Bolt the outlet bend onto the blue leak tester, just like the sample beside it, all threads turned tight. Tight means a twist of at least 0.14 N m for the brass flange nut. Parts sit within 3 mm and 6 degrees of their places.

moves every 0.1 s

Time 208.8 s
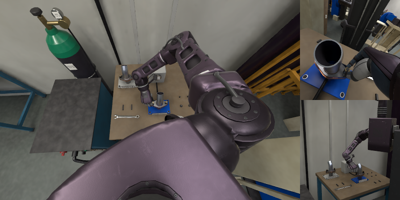C566 R504662321534594501503500400003t513527605i513549605m505537562r492534555l482533550e530574338 E468566

Rt504531485i506474486
Rm500500497l501500498
Rt504529486r500500498l501500498
Rm500500497r500500498
R500499498500504500500r500500498l500500498
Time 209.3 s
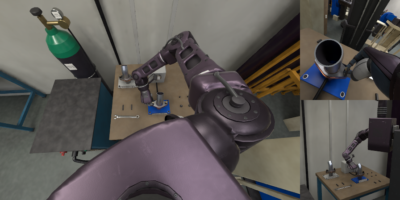C566 R504662321534594501503500400001t512529604i513548605m505537558r492534552l483533547e530574338 E468566

R500499499500512500500
R500500499500518500500m500500497r500500498l500500498
R500500499500520500500
R499500499500520500500e515499499
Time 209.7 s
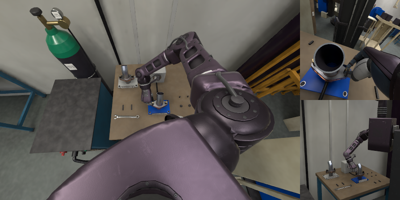C566 R504662321534594494482500402001t510529604i513548605m506537555r492533549l482533545e535574338 E468566

R499500499500520500500t507528487m500500498r500501499l500501499
R499500500500520500500
R499500500500520500500t510528486m500501498r499501499
R499500500500520500500
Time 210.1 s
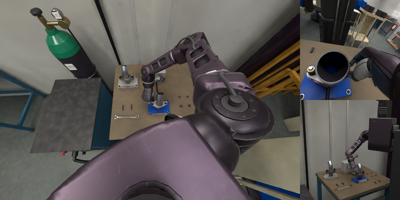C566 R504662321531594485456500410000t508530604i513548605m506537553r492534548l482534544e541574337 E468566

R499500500500520500500
R499500500500521501500t512528487r500501499l500501499e519498497
R499500500500521501500
R499500500500516500500
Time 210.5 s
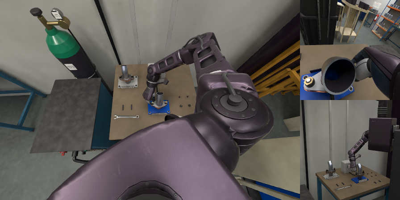C566 R504662321526594477433500426001t507530604i513548605m506538552r492535547l482535543e548574336 E468566

R499500500500509500500
hold
Rt514528486r500501499
hold
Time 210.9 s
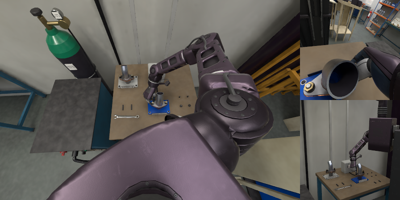C566 R504662321524594475427500431001t507530604i513548605m506538552r492535547l482535543e551573336 E468566

Rt512522491i504480491r500501500
Rt504508498i501493498r500500501
Rt500499500i500501500
Rt500497500i500503500r500499500
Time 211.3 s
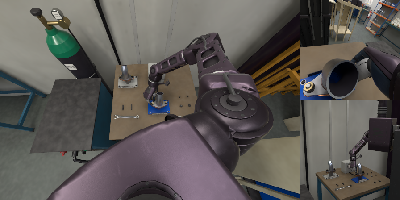C566 R504662321524594475427500431003t507528604i513550606m506538552r492536548l482535543e551573336 E468566

Rt500495500i499504500
Rt503494500i499506499m500499504r500498502l500499503
Rt504495501i499505500r500498503
Rt504498501i500503500m500499506r500499505l500499505
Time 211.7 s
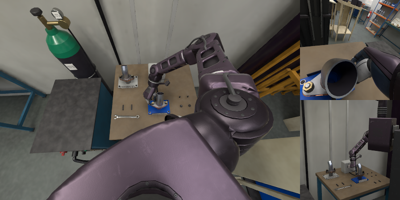C566 R504662321524594475427500431012t510522604i513556605m506537556r492534550l482534545e551573336 E468566

Rm500500503r500500504
R499496499500498500500i500499500r500500503
R498493499500496500500t501500500m500500502l500500501
R497491499500493500500t501500500r500500502l500500501
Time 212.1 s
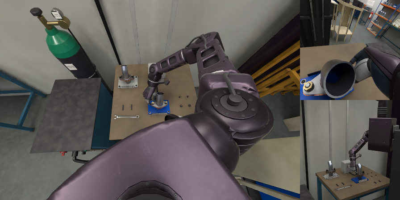C566 R504660321525594476430500429011t512522605i513556605m506537559r492533553l482533548e551573336 E468566

R496492499500490500500
R495492499500487500500m500500502r500500502l501499502
R494493499500484500500
R494493499500482500500e481497505
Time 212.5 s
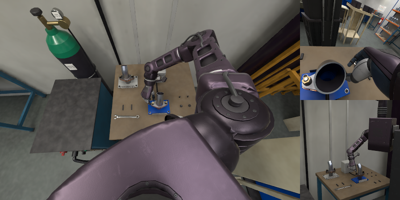C566 R502658322528594480442500418011t512522605i513556605m506536561r492533555l482533550e546572337 E468566

R493493499500482499500m499500502e479496505
R493492499500482499500e478495505
R493493499500482500500m500500501
R494493499500484500500
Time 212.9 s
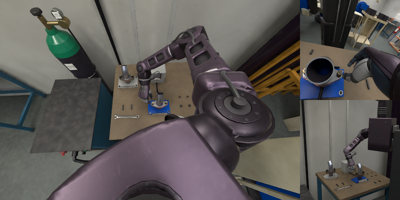C566 R500655322532594488467500406011t512522605i513556605m505536562r492533556l482532550e538570339 E468566

R495494499500486500500
R496495499500488500500
R497496498500490500500
R497497498500493500500
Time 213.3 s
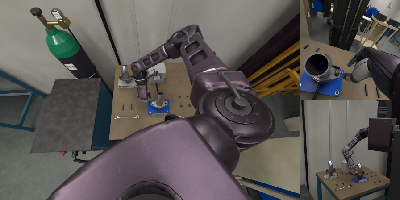C566 R499653322534594493481499402011t512522605i513556605m506536562r492533556l482532550e534569340 E468566

R498498499500495500500
hold
hold
hold
R505504498t501506499i501496499
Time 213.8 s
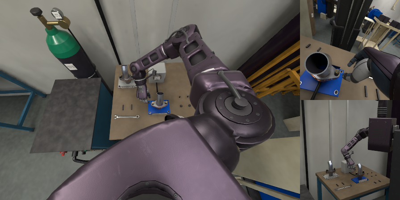C566 R498653322534594494485499401011t512522605i513556605m506536562r492533556l482532550e532569340 E468566

R510508497501500499500t502520494i503482494m500500498r500500498l500500498
R513511497t501507498i501494498m499500500r500500499l500500499
R512512497t502519492i503483493m500500498r500501498l500501498
R509512497t499499501i499502502m500500501r500500501l500500501
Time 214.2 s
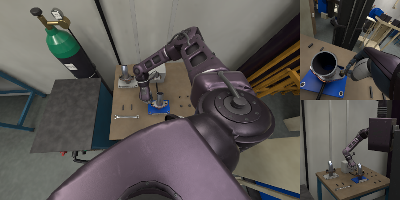C566 R503657322535594495485500401000t514535601i516545602m505536562r492534554l482533549e535571339 E468566

R505510498t501512495i501489495m500500498r500501499l500500499
R502508498t499491503i496508503m500500501r500500501l500500501
R500506499
R500504499t499490503
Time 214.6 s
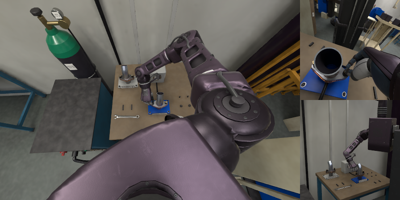C566 R504660321535594495485500401000t514535602i514549605m505536562r492534555l482533549e535573338 E468566

Rt498489503
Rt497488503
Rt497487504
Rt499495501
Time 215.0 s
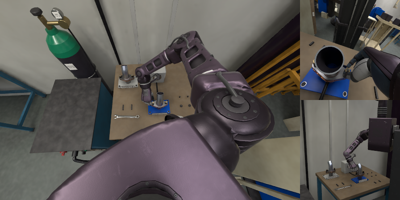C566 R504661321535594495485500401007t512524605i513552606m505536562r492534555l482533550e535574338 E468566

Rt500501500
Rt501504499
R498499498
hold
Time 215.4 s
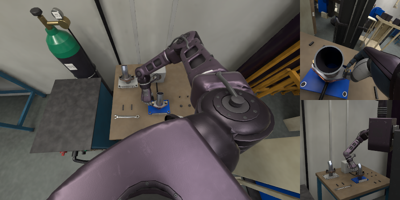C566 R504661321535594495485500401006t513526605i513552606m505536562r492534555l482533550e535574338 E468566

hold
hold
R507500503e504496501
R512500507
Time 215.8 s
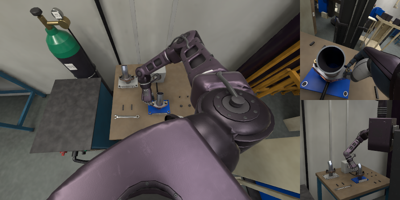C566 R505661322535594495486500401005t513526604i513552606m505536562r492534555l482533550e535573338 E468566

R499499508
R481499504
R477500493
R485502484
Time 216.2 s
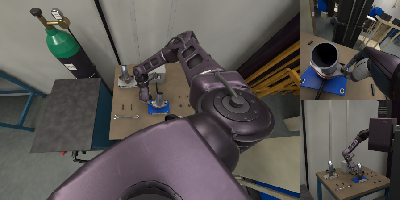C566 R501660322535594495486500401005t513526604i513552606m505536562r492534555l482533550e532574338 E468566

R507502483i499500500
R524499490e520493501
R524499504
R514501514
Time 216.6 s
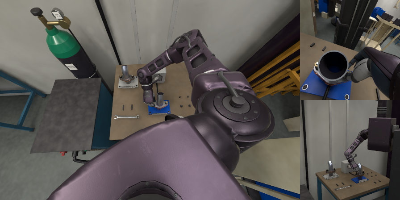C566 R508661321534594495486500401007t511525605i513552606m505536562r492534555l482533550e537573338 E468566

R492500515t504504500
R475499508t501501500
R476500493
R485502484
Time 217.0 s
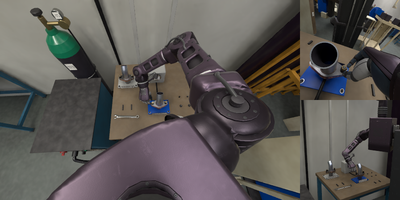C566 R501661322535594495486500401005t513526605i513552605m505536562r492534555l482533550e532574338 E468566

R508502483
R524499490e520493502
R524499504t501501500e515492502
R514500514t508504500e506498500
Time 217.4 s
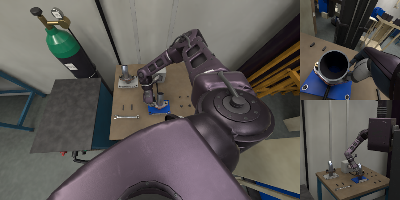C566 R508661321534594495486500401007t511524605i513552606m505536562r492534555l482533550e537572338 E468566

R491499516t504504499e491503499
R475500507t501501500e480505499
R476500493
R484500485
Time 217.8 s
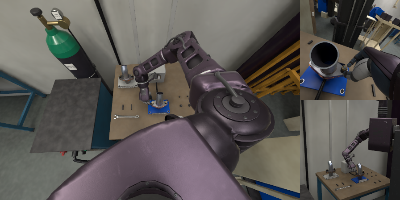C566 R501661322535594495486500401006t513526605i513553606m505536562r492534555l482533550e531574339 E468566

R507500484
R524500491
R524500504
R514501513
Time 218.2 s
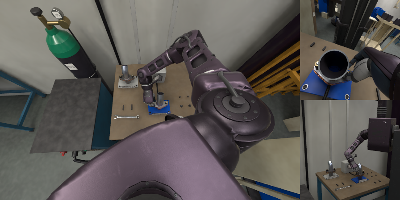C566 R507661321534594495486500401007t511525605i513552606m505536562r492534555l482533550e537573338 E468566

R492500515t504504499
R475499508t501501500e478503500
R476499493e482501500
R484499484t499500500e492497501
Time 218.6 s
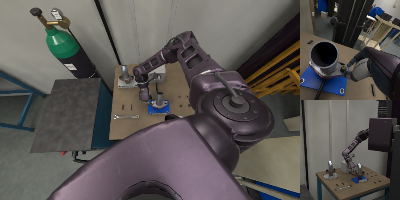C566 R501661322535594495486500401006t513526605i513553606m505536562r492534555l482533550e531574338 E468566

R508500483i500497499e510496501
R524500491
R524500505
R514500514t508504500
